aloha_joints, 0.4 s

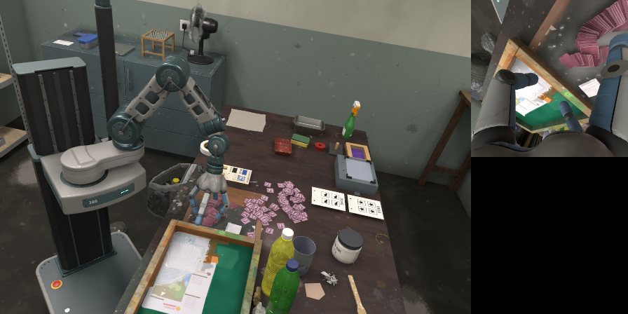R joints -88 40 29 121 23 31 -3, 368 323 96, 22 -26 -94, 78 62 1, 64, tips 0 -42 158, 124 0 138, 0 41 158, -124 0 138. Torso joints 589. Camera 1109 -253 1006, -61 56 -57, 61 78 12
[-1.529, 0.694, 0.514, 2.105, 0.404, 0.537, -0.044, 0.40, 0.000, -0.042, 0.158, 0.124, 0.000, 0.138, 0.000, 0.041, 0.158, -0.124, 0.000, 0.138, 0.589]

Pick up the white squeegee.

[-1.324, 0.659, 0.663, 1.800, 0.054, 0.672, -0.015, 0.40, 0.000, -0.041, 0.158, 0.123, 0.000, 0.139, 0.000, 0.041, 0.158, -0.124, 0.000, 0.138, 0.589]
